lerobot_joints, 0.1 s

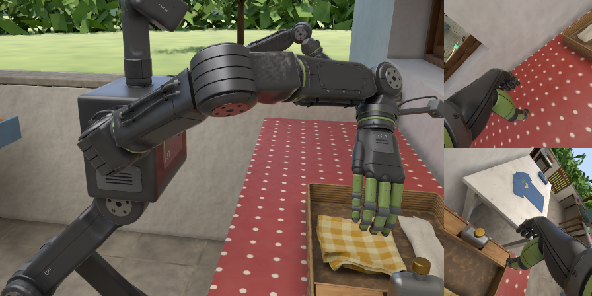R joints 125 27 -125 77 -84 106 -59, 532 -282 234, -8 0 -100, 6 -100 -1, 66, tips 15 6 124, 21 87 125, 4 88 126, -13 88 122, -28 90 109. L joints 118 75 -93 81 90 -78 6, 502 495 273, 0 0 -100, -100 1 0, 63, tips 15 -8 124, 21 -86 125, 4 -86 125, -12 -85 122, -27 -88 109. Torso joints 342. Base. Camera 384 -926 565, -16 93 -33, 98 17 1
{"right_j1.pos": 125.1, "right_j2.pos": 26.7, "right_j3.pos": -124.8, "right_j4.pos": 76.7, "right_j5.pos": -84.0, "right_j6.pos": 106.4, "right_j7.pos": -59.1, "right_grip.pos": 69, "right_thumb_x.pos": 15.1, "right_thumb_y.pos": 6.3, "right_thumb_z.pos": 124.4, "right_index_x.pos": 21.2, "right_index_y.pos": 87.4, "right_index_z.pos": 125.4, "right_middle_x.pos": 4.1, "right_middle_y.pos": 87.5, "right_middle_z.pos": 125.5, "right_ring_x.pos": -12.5, "right_ring_y.pos": 87.8, "right_ring_z.pos": 121.8, "right_little_x.pos": -27.7, "right_little_y.pos": 89.8, "right_little_z.pos": 108.9, "left_j1.pos": 117.5, "left_j2.pos": 75.0, "left_j3.pos": -92.6, "left_j4.pos": 80.9, "left_j5.pos": 89.8, "left_j6.pos": -78.0, "left_j7.pos": 5.7, "left_grip.pos": 65, "left_thumb_x.pos": 15.1, "left_thumb_y.pos": -8.1, "left_thumb_z.pos": 124.4, "left_index_x.pos": 21.2, "left_index_y.pos": -85.6, "left_index_z.pos": 125.1, "left_middle_x.pos": 4.2, "left_middle_y.pos": -85.6, "left_middle_z.pos": 125.2, "left_ring_x.pos": -12.3, "left_ring_y.pos": -85.4, "left_ring_z.pos": 121.6, "left_little_x.pos": -27.5, "left_little_y.pos": -87.6, "left_little_z.pos": 109.4, "t1.pos": 342.2, "forward.pos": 0.0, "left.pos": 0.0, "turn_left.pos": 0.0}

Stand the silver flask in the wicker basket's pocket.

{"done": true}
